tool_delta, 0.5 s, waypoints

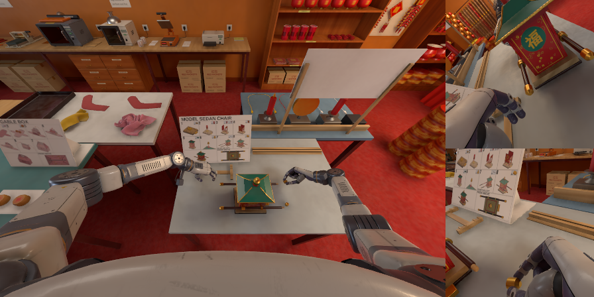R 354 754 374, -64 74 -22, -36 -3 93, 2, tips 17 34 124, 16 59 125, 7 45 62, -10 43 56, -22 42 51. L -85 732 375, 13 99 0, -98 12 -13, 52, tips 15 -13 124, 24 -80 125, 6 -80 125, -10 -40 66, -21 -39 59. Base. Head 0 51. Camera 1612, 0 78 63, 100 0 0

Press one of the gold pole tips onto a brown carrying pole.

R528490491470533526498t502526488i505475489m500500500r500500500l501499500 L520488510502500515499t500500500m500500500r500500500l500500500 B500499500
